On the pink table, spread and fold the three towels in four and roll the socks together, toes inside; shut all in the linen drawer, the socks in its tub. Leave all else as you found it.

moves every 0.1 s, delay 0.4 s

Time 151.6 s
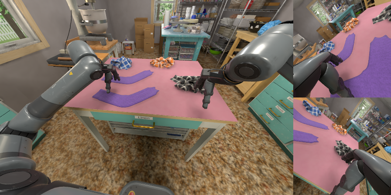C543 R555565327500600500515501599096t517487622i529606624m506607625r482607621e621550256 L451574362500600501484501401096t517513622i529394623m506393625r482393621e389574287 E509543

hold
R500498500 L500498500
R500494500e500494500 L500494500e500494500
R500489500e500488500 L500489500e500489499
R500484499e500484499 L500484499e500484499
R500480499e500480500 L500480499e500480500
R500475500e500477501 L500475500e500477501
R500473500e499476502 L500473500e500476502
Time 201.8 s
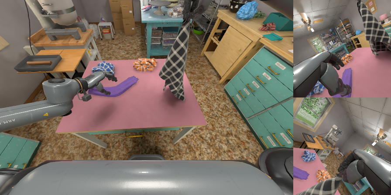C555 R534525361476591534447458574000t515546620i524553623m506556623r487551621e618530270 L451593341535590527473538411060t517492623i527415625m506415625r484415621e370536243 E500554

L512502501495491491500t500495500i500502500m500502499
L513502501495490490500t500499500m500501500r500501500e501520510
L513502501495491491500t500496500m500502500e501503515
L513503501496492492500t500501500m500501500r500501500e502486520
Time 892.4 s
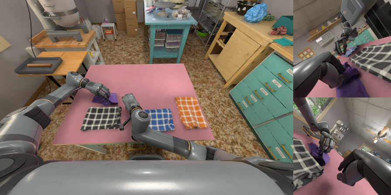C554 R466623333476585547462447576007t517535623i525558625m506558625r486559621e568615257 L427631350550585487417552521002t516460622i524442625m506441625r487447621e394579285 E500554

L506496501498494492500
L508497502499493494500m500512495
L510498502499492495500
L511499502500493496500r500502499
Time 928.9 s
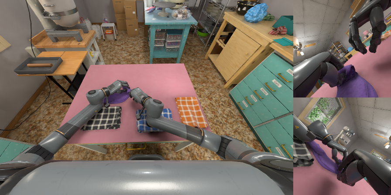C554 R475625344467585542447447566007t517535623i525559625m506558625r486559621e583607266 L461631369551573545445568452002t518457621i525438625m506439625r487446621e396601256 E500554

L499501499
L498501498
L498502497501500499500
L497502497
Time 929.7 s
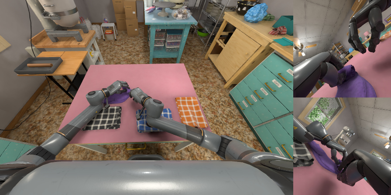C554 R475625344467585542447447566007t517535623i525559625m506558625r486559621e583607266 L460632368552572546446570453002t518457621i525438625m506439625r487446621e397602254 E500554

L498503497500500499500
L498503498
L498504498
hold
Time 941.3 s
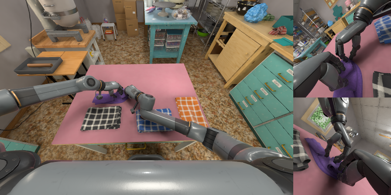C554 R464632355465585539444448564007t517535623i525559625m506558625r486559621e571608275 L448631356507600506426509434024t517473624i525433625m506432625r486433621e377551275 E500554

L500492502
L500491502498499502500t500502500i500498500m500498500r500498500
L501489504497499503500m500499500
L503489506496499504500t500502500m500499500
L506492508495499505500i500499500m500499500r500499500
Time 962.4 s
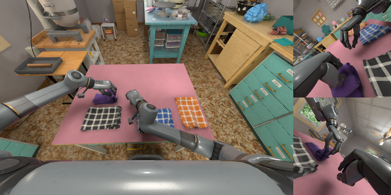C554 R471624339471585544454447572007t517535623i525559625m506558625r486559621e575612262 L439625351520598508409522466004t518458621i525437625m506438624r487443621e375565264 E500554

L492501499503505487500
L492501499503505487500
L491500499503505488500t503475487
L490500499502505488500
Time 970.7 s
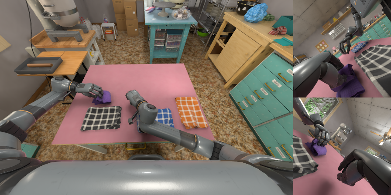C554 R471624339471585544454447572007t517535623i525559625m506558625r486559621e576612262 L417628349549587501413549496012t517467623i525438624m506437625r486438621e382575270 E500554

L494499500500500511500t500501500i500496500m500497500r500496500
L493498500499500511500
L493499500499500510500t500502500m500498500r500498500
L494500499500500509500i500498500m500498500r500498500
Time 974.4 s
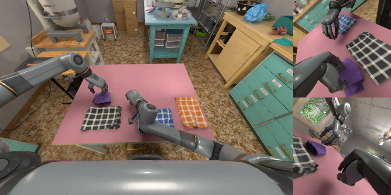C554 R471624339471585544454447572007t517535623i525559625m506558625r486559621e575612262 L422619351465594498406465496034t517479624i526428625m506428625r485428621e379553278 E500554

L498511499
L498507499
L498503500
hold
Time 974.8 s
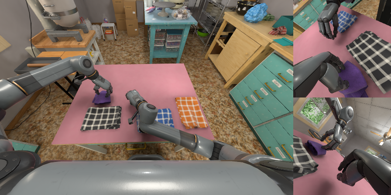C554 R471624339471585544454447572007t517535623i525559625m506558625r486559621e575612262 L425624351462592498408462496034t517479624i526428625m506428625r485428621e381555280 E500554

hold
L498500500
L496500500
L495500500
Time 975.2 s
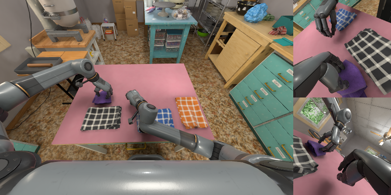C554 R471624339471585544454447572007t517535623i525559625m506558625r486559621e575612262 L425627350462593498408462496034t517479624i526428625m506428625r485428621e381556280 E500554

L493501499
L491501499
L490501500
L490501500
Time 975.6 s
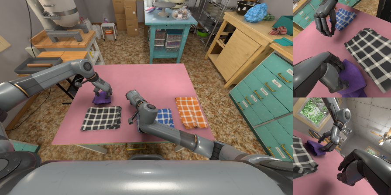C554 R471624339471585544454447572007t517535623i525559625m506558625r486559621e575612262 L423627351462593498408462496034t517479624i526428625m506428625r485428621e381556279 E500554

L491501500
L491501500
L490501500
L490501500i500499500
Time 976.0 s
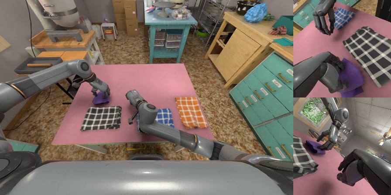C554 R471624339471585544454447572007t517535623i525559625m506558625r486559621e575612262 L419627350462593498408462496035t517479624i526428625m506428625r485428621e380556278 E500554

L490502500m500500499
L490502499
L490501499
L491501500
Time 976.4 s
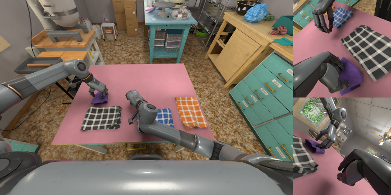C554 R471624339471585544454447572007t517535623i525559625m506558625r486559621e575612262 L415628351462593498408462496035t517479624i526428625m506428625r485427621e379555277 E500554

L492501500m500499500
L494501500i500501500
L496501500m500500501
L498501500
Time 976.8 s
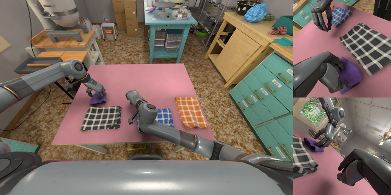C554 R471624339471585544454447572007t517535623i525559625m506558625r486559621e575612262 L411628350462593498408462496035t517479624i526427625m506428624r485427621e378555276 E500554

hold
hold
hold
L499498500t500501500r500499500
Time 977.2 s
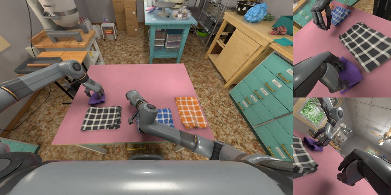C554 R471624339471585544454447572007t517535623i525559625m506558625r486559621e575612262 L409628350462593498408462496035t517479624i526428625m506427625r485427621e378555275 E500554

L499495500500500499500t500502500i500498500m500498500r500497500
L500492500500500498500
L501490500500500498500t500502500i500497500m500497500
L504490500500500498500t500503500i500497500m500497500r500498500
L507492500500499498500i500498500m500498500
L511496500t500503500i500498500m500498500r500497500
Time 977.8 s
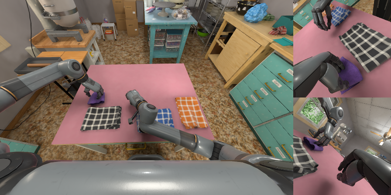C554 R471624339471585544454447572007t517535623i525559625m506558625r486559621e575612262 L409627350463593498407463496037t516480624i526427625m506426625r485426621e378554275 E500554

L514499500500499499500i500498500r500498500
L515501500500499499500t500502500i500498500m500498500r500498500
L514501500t500502500i500498500
L514501500500499500500t501502500i500498500m500498500r500498500
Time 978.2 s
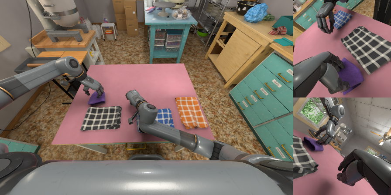C554 R471624339471585544454447572007t517535623i525559625m506558625r486559621e575612262 L411623350466594498406466496043t516483624i526424625m506423625r485423621e378553274 E500554

L514501499t501502500i500498500
L511504499500499500500t500502500i500498500m500498500r500498500
L507508500
L503512500
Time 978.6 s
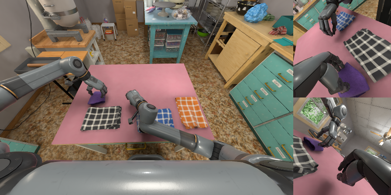C554 R471624339471585544454447572007t517535623i525559625m506558625r486559621e575612262 L417623350467594497406467494047t516485624i526421625m506421625r485421621e379554276 E500554

L501514500
L501513500500500501500
L500511499
L500508499
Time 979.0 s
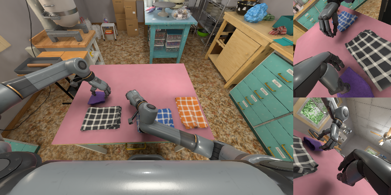C554 R471624339471585544454447572007t517535623i525559625m506558625r486559621e575612262 L422626350467594497406467493051t517487624i527419625m506419625r484419621e379556277 E500554

L500505500
L500502500
L500501500
hold
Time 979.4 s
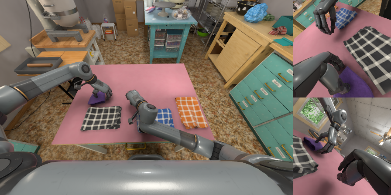C554 R471624339471585544454447572007t517535623i525559625m506558625r486559621e575612262 L422632350466594497406466493052t517487624i527419625m506419625r484419621e380558278 E500554

hold
L499499500t500502500i500498500m500498500r500498500
L498498500501500498500t500503500
L497499500501500497500t501505500i500497500m500497500r500497500
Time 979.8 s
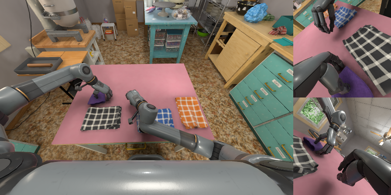C554 R471624339471585544454447572007t517535623i525559625m506558625r486559621e575612262 L422633350466594497406466493052t517487624i527419625m506419625r484419621e380558278 E500554

L497502499500500497500t501501500i500501500m500500499r500500499
L497503499500500497500i500501500m500501500r500501500
L497502500500500498500t500497500i500503500m500503500r500503500
L497500500t500496500m500501500r501506500
L497500499t500488499i500506499m500503499
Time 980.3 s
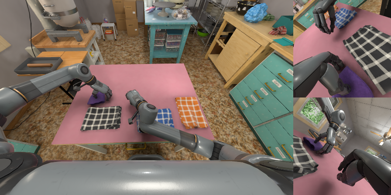C554 R471624339471585544454447572007t517535623i525559625m506558625r486559621e575612262 L421632350469595497405469493057t517491624i527417625m506417625r484417621e380559277 E500554

L497501499t500496500i500504500m500504500r500503500
L497501500t500494500i500504500m500503500r500504500
L498501500t501483497i499510499m500507499r500505500
L498501500500500501500t502469492i499518497m500510498
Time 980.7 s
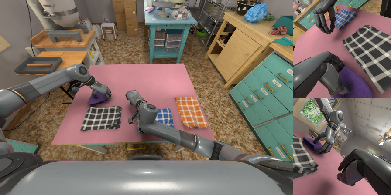C554 R471624339471585544454447572007t517535623i525559625m506558625r486559621e575612262 L419633350471596497405471493049t517485624i526421624m506419624r485422621e379559276 E500554

L497501500t503468489i498519495m500512497r500505500
L497501500500500501500t502478492i499514496m500510498r501507500
L498501499500500503500t501490497i499509498r501508500
L498502499499500504500t501496500i499507500m500504501
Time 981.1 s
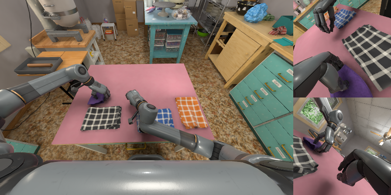C554 R471624339471585544454447572007t517535623i525559625m506558625r486559621e575612262 L418633350470595497405470493022t517469621i525433623m506427623r485427621e379559276 E500554

L498502500499500505500t501497500i499506499r500505500
L497502500500500506500t500498500m500503501r500504500
L496502499500500505500t500498500i500505499m500503500r500504500
L496501499499500504500t500500501i500503500m500502500r500503500
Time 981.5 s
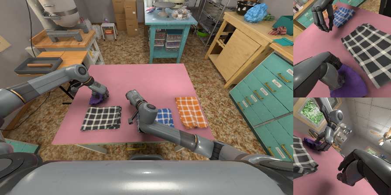C554 R471624339471585544454447572007t517535623i525559625m506558625r486559621e575612262 L417633350467594497406466493007t518460619i525437623m506435622r486435621e379558276 E500554

Lt500502501i500502500
Lt500503501r500502500
Lt500503501i500501500r500502500
Lt500498500i500503499m500501500
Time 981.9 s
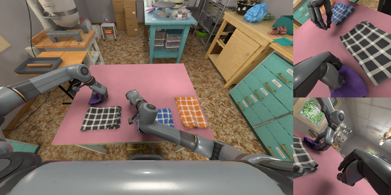C554 R471624339471585544454447572007t517535623i525559625m506558625r486559621e575612262 L416633350460591497409460493008t518462621i525438624m506437624r486439621e379557277 E500554

Lt501491497i499507498m500503499
Lt501488496i499508498m500504499r500501500
Lt501490497
Lt502482493i499512496m500506498r500502500
Lt503475489i499516494m500508498
Lt503474488i499517493m500508497
Lt504474488i499518493m500508497r500502500
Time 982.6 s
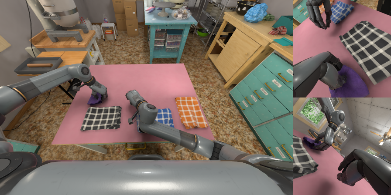C554 R471624339471585544454447572007t517535623i525559625m506558625r486559621e575612262 L416633350459591497409459493006t517462621i525440624m506440623r486442621e380557277 E500554

Lt504474487m500509496
Lt504473487i498519492r500503500
Lm500510496
hold
Li498520492
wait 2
Lt504472487m500510496r500502499
hold
L501499500500500502500t503479491i499516494m500508497r500500499
L502497499500500504500t501493498i499507498m500503499r500496500
L502496499499500506500t500506501i500499500m500497500r499492500
L501496499499501508500t499506501m500498500r500495500
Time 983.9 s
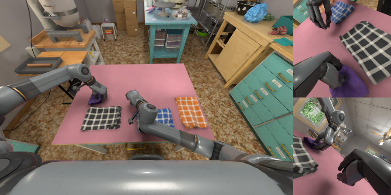C554 R471624339471585544454447572007t517535623i525559625m506558625r486559621e575612262 L416633350459591497409459493003t517461622i525440625m506441624r487445621e380557277 E500554

L500496500499501508500t499511501i501494500m500494500r499493500
L499495500500500507500t500507501i500497500m500498500r500498500
L499496500500500506500t500510500i501493499m500494500r499493500
L499497500499501505500t500502500i500499500m500498500r500498500
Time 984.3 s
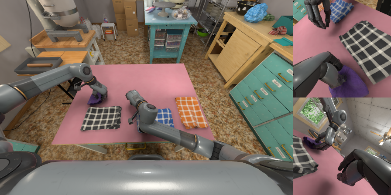C554 R471624339471585544454447572007t517535623i525559625m506558625r486559621e575612262 L416631349453588496412453493009t517464623i525439625m506439624r486440621e380556279 E500554

L499498500t500505500i501494500m500494500r499493500
L498498500t500501500i500498500m500497500r500497500
L497498500t500506500i501493500m500493500r499493500
L497499500501501499500t500501500i500499500m500499500r500499500
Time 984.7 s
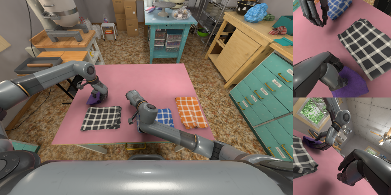C554 R471624339471585544454447572007t517535623i525559625m506558625r486559621e575612262 L416630349444583496418444495024t517475624i525433624m506434625r486434621e382554281 E500554

L497500499501501497500t500506500i501494500m500494500r499494500
L497500499500500495500t500502500i500499500m500499500r500498500
L496500500500500495500t500507500i501493500m500493500r499493500
L496500500500501496500t500501500i500499500m500499500r500499500
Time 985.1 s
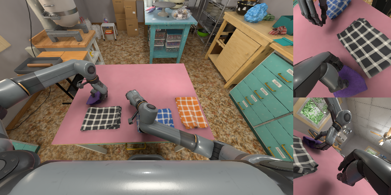C554 R471624339471585544454447572007t517535623i525559625m506558625r486559621e575612262 L415629349443582496418443495034t517478624i526428625m506428625r485428621e381554281 E500554

L496500500500501496500t500506500i501494500m500494500r499494500
L496500500500500495500t500501500i500499500m500499500r500499500
L496501500501500495500t500507500i501494500m500494500r499494500
L496501500501500496500t500502500i500499500m500499500r500499500
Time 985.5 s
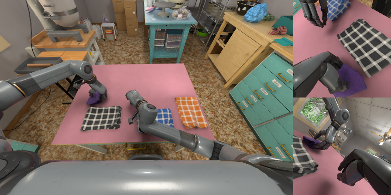C554 R471624339471585544454447572007t517535623i525559625m506558625r486559621e575612262 L413629349448586497415448496043t517483624i526423625m506423625r485423621e380554279 E500554

L496501499500500496500t500506500i501494500m500494500r499494500
L496501500500501495500t500501500i500499500m500499500r500499500
L496501500500501495500t500506500i501494500m500493500r499494500
L496501500500500496500t500502500i500499500m500498500r500499500
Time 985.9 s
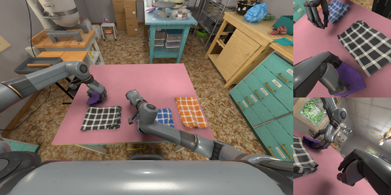C554 R471624339471585544454447572007t517535623i525559625m506558625r486559621e575612262 L412629349455589498411455496052t516487624i527419625m506419625r484419621e379554276 E500554

L496501500500500496500t500507500i501494500m500494500r499494500
L496502499500501495500t500502500i500498500m500498500r500498500
L495502499500501495500t500507500i501493500m500493500r499493500
L495502500501500494500t501502500i500498500m500498500r500498500
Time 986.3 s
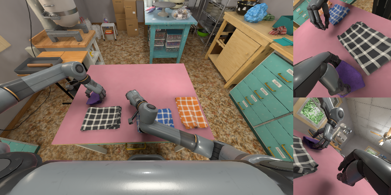C554 R471624339471585544454447572007t517535623i525559625m506558625r486559621e575612262 L410630349461592498408461497061t516492624i527414625m506414625r484414621e378555275 E500554

L496503500500500492500t501507500i501493500m500493500r499493500
L496504500500500491500t500503500i500497500m500497500r500497500
L496505500500500491500t500506500i501494500m500494500r499494500
L497505500500501492500
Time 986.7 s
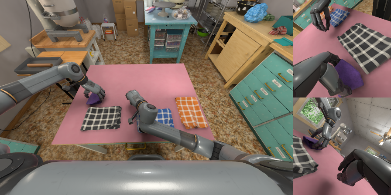C554 R471624339471585544454447572007t517535623i525559625m506558625r486559621e575612262 L409630349468595499405468498072t516497624i528409625m506409625r483409621e377556273 E500554

L498505499500501492500
L498505500501500491500
L498505500500500491500
L498504500500500491500
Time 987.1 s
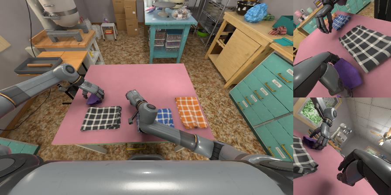C554 R471624339471585544454447572007t517535623i525559625m506558625r486559621e575612262 L407632349481598499402481498084t517503624i528403625m506403625r483403621e377559271 E500554

L499504500500500493500
L500502500500501496500
L500501500
hold
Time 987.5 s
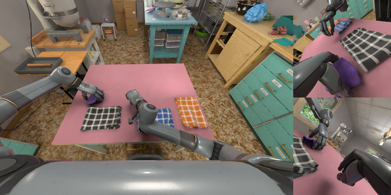C554 R471624339471585544454447572007t517535623i525559625m506558625r486559621e575612262 L407635349495600499400495499087t517505624i528401625m506402625r483402621e378563271 E500554

L500500500
hold
hold
L500500500500500499500
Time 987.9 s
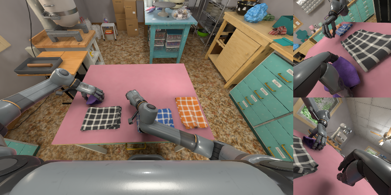C554 R471624339471585544454447572007t517535623i525559625m506558625r486559621e575612262 L407635349500600499400500500087t517505624i528401625m506402625r483402621e378565271 E500554

L500500500500500498500
Lt500499500i500501500r500505500
L501500500t500491501i500505501m500502500
Lt500498500i500502500r500501500
L501500501500500499500t500497500i500504500m500505500r500502500
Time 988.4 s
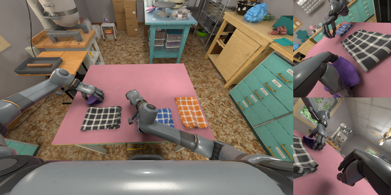C554 R471624339471585544454447572007t517535623i525559625m506558625r486559621e575612262 L407635349502600499400502500087t517505624i528401625m506402625r483402621e378565271 E500554

Lt500499499m500505500r500504500
Li500504500m500505500
Lt500497500i500504500m500505500r500504500
L501500500t500495500m500505500r500504500
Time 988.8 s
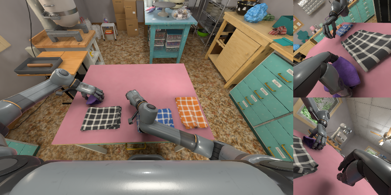C554 R471624339471585544454447572007t517535623i525559625m506558625r486559621e575612262 L407636349503600499400503500080t517501624i528405625m506404625r483405621e379565271 E500554

L501500500500500499500i500504500m500505500r500504500
Lt500496500i500504500m500505500r500504500
Lt500496500i500504500m500505500r500505500
L501500500t500496500i500504500m500504500
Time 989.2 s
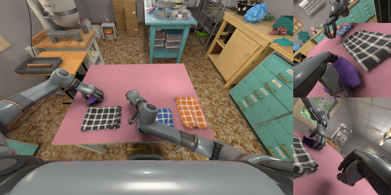C554 R471624339471585544454447572007t517535623i525559625m506558625r486559621e575612262 L407636350503600499400503500071t517497624i528409625m506410625r484411621e379566271 E500554

Lt500496500i500504500m500505500r500505500
L501500501500500499500t500496500i500504500r500504500
Lt500495500i500504500m500505500r500505500
Li500504500
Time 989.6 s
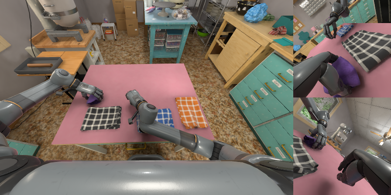C554 R471624339471585544454447572007t517535623i525559625m506558625r486559621e575612262 L408635350504600499400504500062t517493624i527414625m506416625r484416621e379566271 E500554

Lt500496500i500504500
Lt500496500i500504500
Lt500492499i500504499m500503499r500504500
Lt501480497i499510498m500507498r500506500
